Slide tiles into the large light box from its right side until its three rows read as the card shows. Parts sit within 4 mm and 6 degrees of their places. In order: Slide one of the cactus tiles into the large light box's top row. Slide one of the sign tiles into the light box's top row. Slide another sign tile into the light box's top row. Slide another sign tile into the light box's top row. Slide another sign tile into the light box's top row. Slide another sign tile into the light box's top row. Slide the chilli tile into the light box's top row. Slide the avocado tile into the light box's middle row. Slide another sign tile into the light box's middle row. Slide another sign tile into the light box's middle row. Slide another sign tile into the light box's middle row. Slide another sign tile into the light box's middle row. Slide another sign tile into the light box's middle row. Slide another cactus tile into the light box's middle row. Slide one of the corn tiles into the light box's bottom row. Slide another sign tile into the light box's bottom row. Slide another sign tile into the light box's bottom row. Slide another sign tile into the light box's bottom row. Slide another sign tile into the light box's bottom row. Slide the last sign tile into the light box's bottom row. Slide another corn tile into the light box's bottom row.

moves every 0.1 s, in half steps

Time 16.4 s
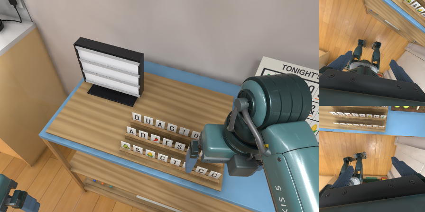C553 R534601291500600500600500496110e541572221 L430615277501600500600499497110e356574277

hold
B501498501
B504494505
B509489510
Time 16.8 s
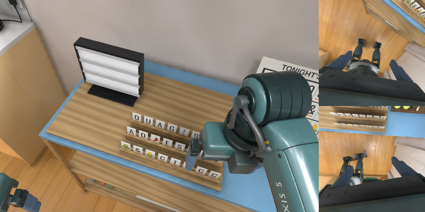C553 R535601293500600500600500497110e542572222 L431615278501600500600499498110e356574277

B514483515
B518477519
B521473522
B523470525
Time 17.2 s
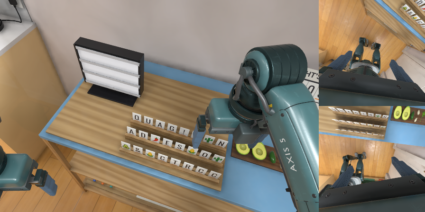C553 R540601307500600500600500503110e550572236 L437615286501600500600499504110e362574280

B525467528
B527465530
B528465530
B528466529
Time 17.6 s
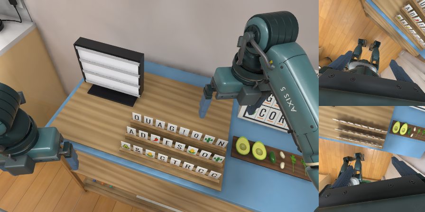C553 R546601329500600500599500512110e562572258 L445615298501600500599499512110e370574285

B526467528
B524469527
B521473524
B519476520
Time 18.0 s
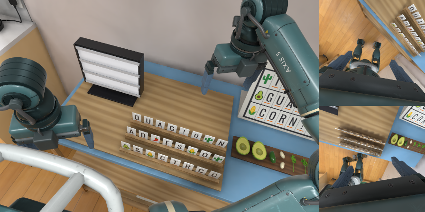C553 R549601348500600499598501519110e570572279 L451615309500600500598499520110e378574291

B515481516
B510487511
B506492507
hold
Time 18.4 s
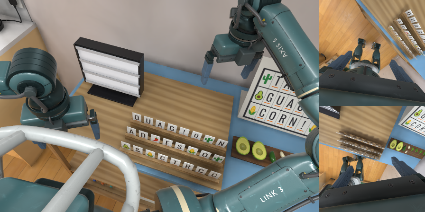C553 R549601355500600499598500522110e574572289 L453615314501600500597499523110e381574294

hold
hold
hold
hold
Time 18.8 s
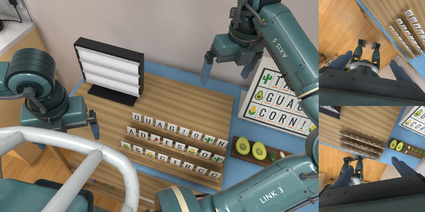C553 R549601355500600500598500522110e574572289 L453615313501600500597499523110e381574294

hold
hold
R497500501501500503500
R493502505503502506500
R487502507507504508500e504500493
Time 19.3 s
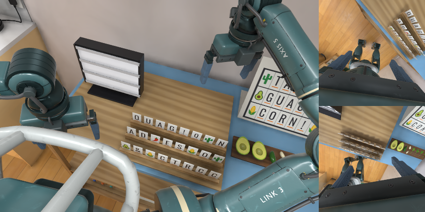C553 R549601355498600501598502522110e575573289 L453615314501600500597499523110e381574294

R484502509510506512500e504500488
R479500509511506517500e506502485
R475500514511508522500e508504484
R471498516514510525500e511504483
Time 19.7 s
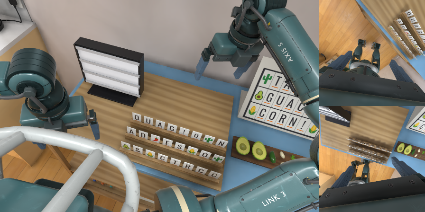C553 R544601358486599509598512517110e576573286 L453615314501600500597499523110e381574294

R466496518516512529500e514508482
R461490518517514532500e513510480
R460484520517516536500e514510478
R458478521517518541500e515510476
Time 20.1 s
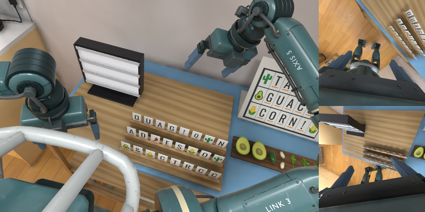C553 R536599362465591524594533510110e578574282 L453615314501600500597499523110e381574294

R457470522516520547500e516512474
R458464523516522551500e518516475
R462454525514524555500e518518474
R467446523512528558500e518520474
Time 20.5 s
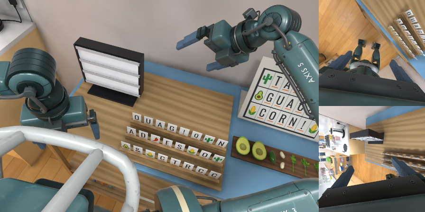C553 R527591367441569541576564501110e582577276 L453615314501600500597499523110e381574294

R475438525511530565500e519522472
R487432525509530568500e519524472
R499428524506532571500e518526474
R512426524501534575500e519528476
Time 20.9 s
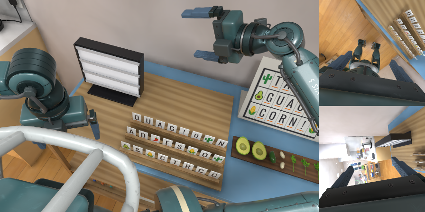C553 R524577373427532561535593493110e586582271 L453615314501600500597499523110e381574294

R527428526499534579500e519530476
R543434525496536581500e518532478
R559446525492536584500e517534480
R574460523489536585500e516534482
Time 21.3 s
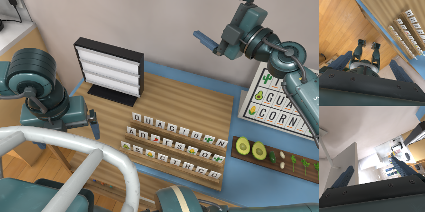C553 R533563378439492579473596489110e589589266 L453615314501600500597499523110e381574294

R585478522485536585500
R592498519482536586500
R595520516480536585500
R593542513478536581500e514538491
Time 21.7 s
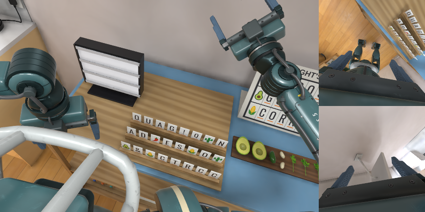C553 R552562382474474593419559494110e593596263 L453615314501600500597499523110e381574294

R591566507472536578500e513538493
R585588502468536578500e511536497
R582612498462538584500e511536501
R575638494456540588500e511534506
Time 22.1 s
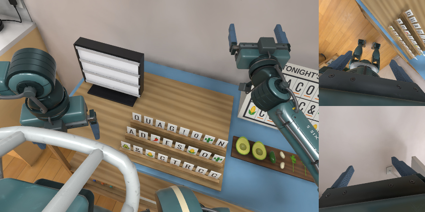C553 R571581382512492599401502512110e595604262 L453615314501600500597499523110e381574294

R563658483451540589500e508534511
R546670472446540589500e508534511
R528668468445538587500e506528514
R514650469448534581500e504518514
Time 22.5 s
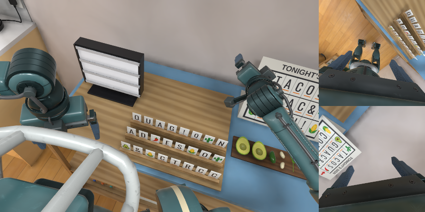C553 R581615377528542586426452547110e597611264 L453615314501600500597499523110e381573294

R503630468453532577500e503518515
R493610467457530572500e502518517
R482594466458530566500e502510513
R477580463459528560500e501510514
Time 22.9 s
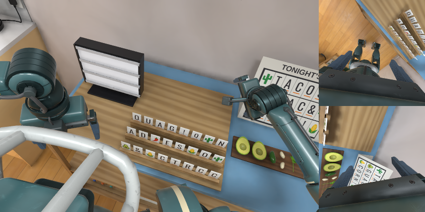C553 R580641370511578562471443577110e597614266 L453615314501600501597499523110e381574294

R470568462461526556500e501512516
R468552463464524551500e501510512
R467544464465522545500e501508512
R468532467467520541500e501508512
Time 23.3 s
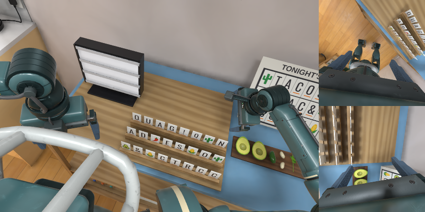C553 R573653362487591538507462592110e597616269 L453615314501600500597499523110e381574294

R470524471470518536500e500506513
R471518473472516532500e501508507
R474512477476514528500
R478506482481510524500
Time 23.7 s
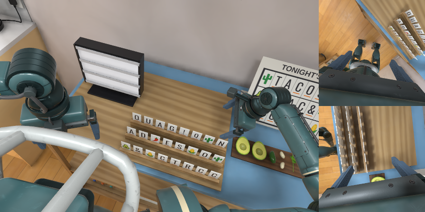C553 R567657356467592523525485596110e598618270 L453615314501600500597499523110e381574294

R483504484484508518500
R488504489486506513500
R490502493490504511500
R494500495495502506500
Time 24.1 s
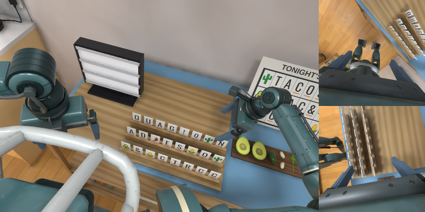C553 R564658354458589515531499595110e598618271 L453615314501600500597499523110e381574294

R497500496
hold
hold
R503520499499500502460
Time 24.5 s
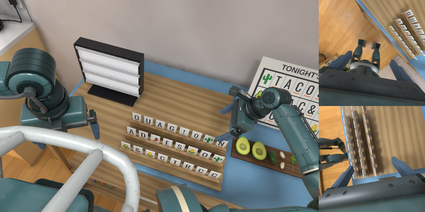C553 R563658353457589515531499595110e598618271 L453615314501600500597499523110e381574294

R505538498499500502460
R506548497499502502460
R504550497500502500460
R501548498500502500460
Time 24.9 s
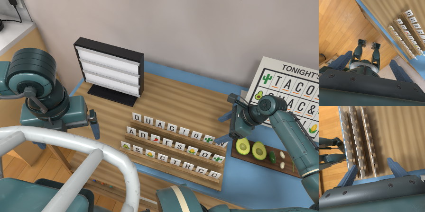C553 R564668353456589514532500595083e598617270 L453615314501600500597499523110e381574294

R500542500500502500460
R500526500500500500460
R500508500500500500460
R500500500500500500461
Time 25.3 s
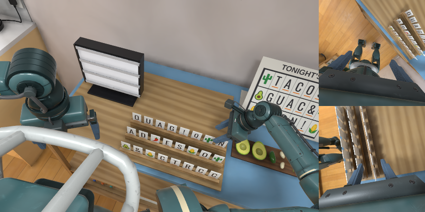C553 R564673353456589514533501595047e598617270 L453615314501600500597499523110e381574294

hold
hold
hold
hold
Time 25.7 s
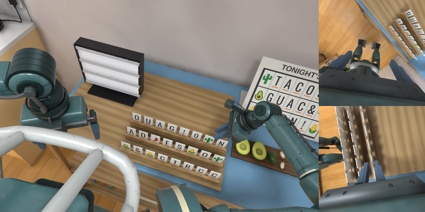C553 R565673353457589514532500595017e598617270 L453615314501600500597499523110e381574294

R500518500
R500534500501500498500
R500536500
R498528499
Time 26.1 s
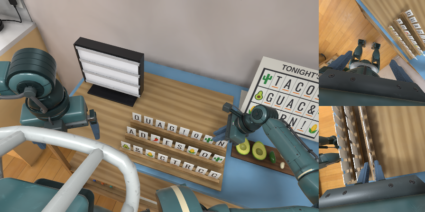C553 R565679353457589515532500595017e597617271 L453615314501600500597499523110e381574294

R500516500
hold
hold
hold
R500500500500500500484
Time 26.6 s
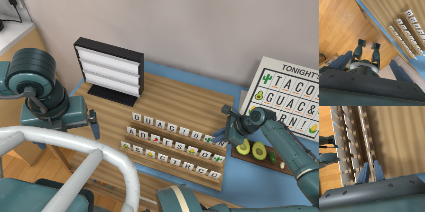C553 R565681353457589515532500595017e597617271 L453615314501600500597499523110e381574294

hold
hold
hold
hold
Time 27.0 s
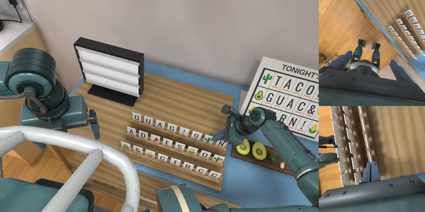C553 R565681353457589515532500595001e597617271 L453615314501600500597499523110e381574294

hold
R500488500
R500466500e501506494
R498438504
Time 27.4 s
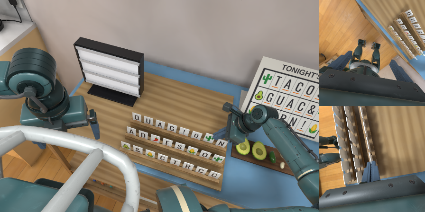C553 R564676353457589515532500595001e598618271 L453615314501600500597499523110e381574294

R495414509
R487402516498500499500
R479400527
R469410542
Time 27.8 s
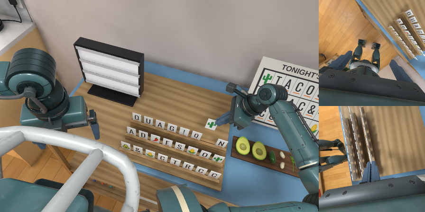C553 R561655358457589514533500594001e597619275 L453615314501600501597499523110e381574294

R457420556500500500500
R448436565
R439450572
R435464576
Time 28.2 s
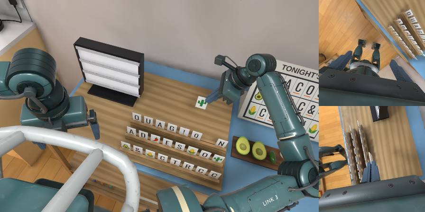C553 R549642372457589514533501595001e593623295 L453615314500600501597499523110e381574294

R431474579503500499500
R429484580e446498589 Le498500499
R425490578e439492585
R424496575e437494577
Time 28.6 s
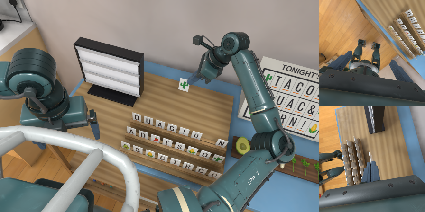C553 R533639389457589514532501595001e581623316 L453615314500600501597499523110e381573294

R422504574e433494571
R419506573
R417508567
R424508555
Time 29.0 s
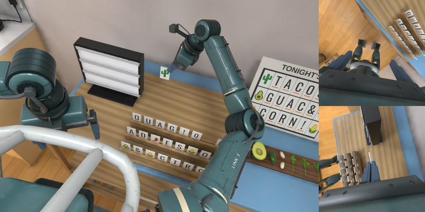C553 R515640404457589514532501595001e565622330 L453615314500600501597499523110e381573294

R437506539
R459502522
R482502509
hold
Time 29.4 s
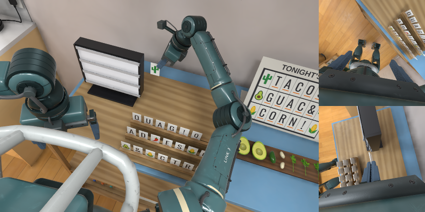C553 R508641408457589514533500595001e557621336 L453615314501600501597499523110e381573294

hold
hold
R474514507499500502500
R449528511
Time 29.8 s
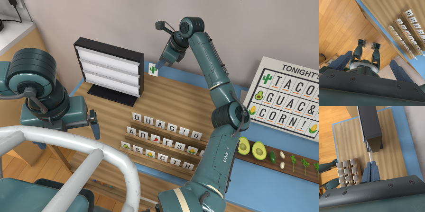C553 R505643409457589514533501595001e556621336 L453615313500600501597499523110e381573294

R451528511
R469518507
R479508505
R478502507
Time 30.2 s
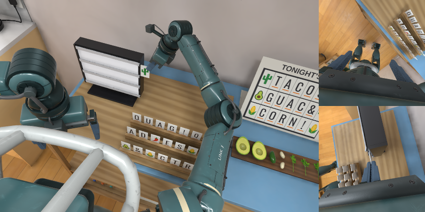C553 R498646410457589514533501595001e552623338 L453615314501600501597499523110e381573294

R476498508
R476498508
R477500508
R480500508
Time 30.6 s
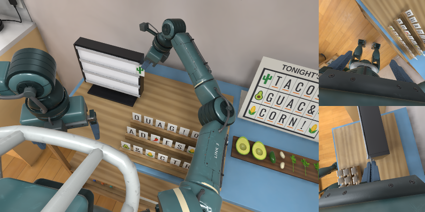C553 R492646412457589514532501595001e547622340 L453615314501600501597499523110e381573294

R488500505
hold
hold
hold
R499500502500500500515
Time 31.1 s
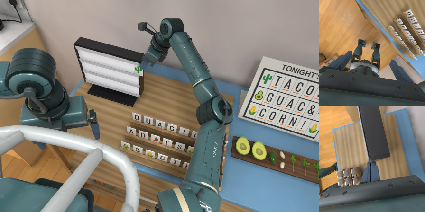C553 R491646412457589514532501595001e546622341 L453615314501600500597499523110e381573294

hold
R500500500
hold
R512506495e514500496
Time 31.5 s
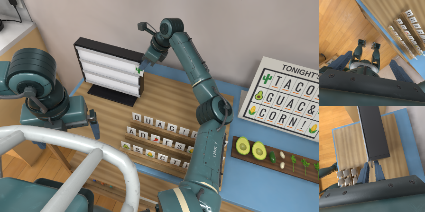C553 R492646412457589514532501595016e546622341 L453615314501600500597499523110e381573294

R532518487e535506489
R533524481
R517524477
R496520482
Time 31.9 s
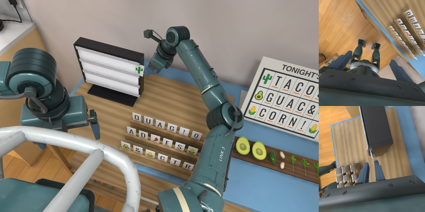C553 R497651408457589514533501595016e553625337 L453615314501600500597499523110e381573294

R481512497
R474508507498500499500
R473504508
R481500506
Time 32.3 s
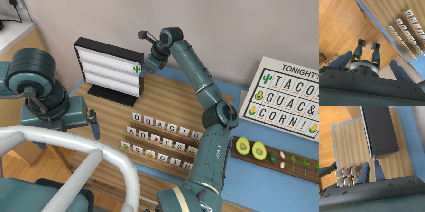C553 R491653409457589513532501595016e550625339 L453615314501600500597499523110e381574294

hold
hold
R500500500
hold
R512500495
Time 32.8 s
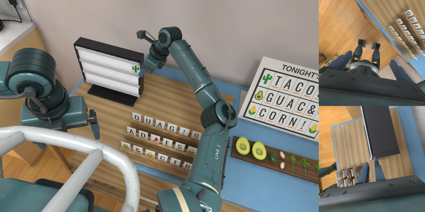C553 R491652409457589514533501595016e549625339 L453615314501600500597499523110e381574294

R533500484
R554504463
R567512441
R568520423
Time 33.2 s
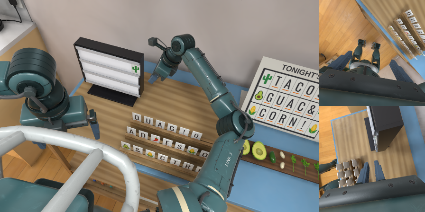C553 R503654400457589514533501594016e561628333 L453615314501600500597499523110e381574294

R563526411
R556530407e587506421
R549532406e581496414
R544534403
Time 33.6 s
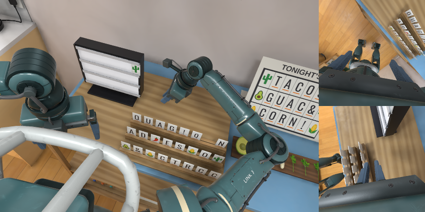C553 R515660380457589515533500594016e580630316 L453615314501600500597499523110e381574294

R541536402
R538536402
R536536401
R533538400
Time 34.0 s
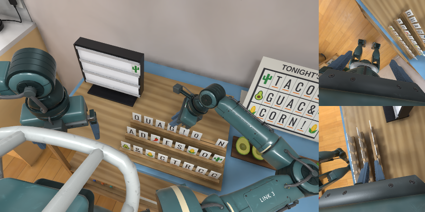C553 R523667359457589515533500594016e593626295 L453615314501600500597499523110e381574294

R532542401
R529544402499500502500
R527546406
R522544419
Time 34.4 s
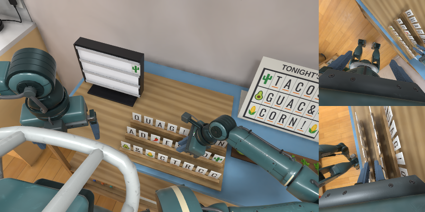C553 R529677338457589515533500594016e597615273 L453615314501600500597499523110e381574294

R515540442
R509530466e499492472
R503514486
hold
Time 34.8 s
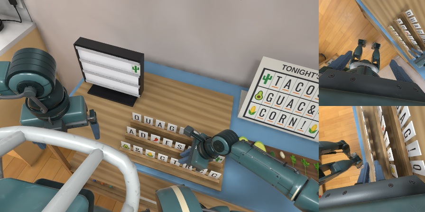C553 R531682332457589515533500594016e597612265 L453615314501600500597499523110e381574294

hold
R498518504
R497536505
R498536504
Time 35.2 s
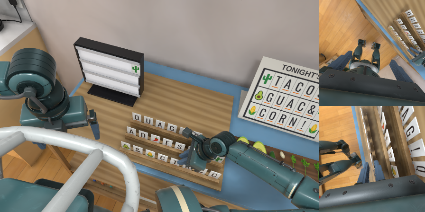C553 R530687333457589514533500595016e597612268 L453615314501600500597499523110e381574294

R502528501
R501514498
hold
R500500500
hold
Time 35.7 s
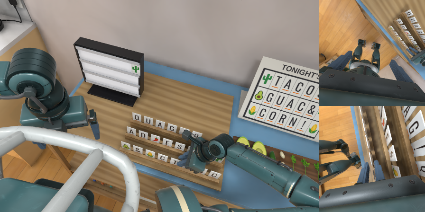C553 R531690333457589515533500595016e597613269 L453615314501600500597499523110e381574294

R500500500500500500484
hold
hold
hold
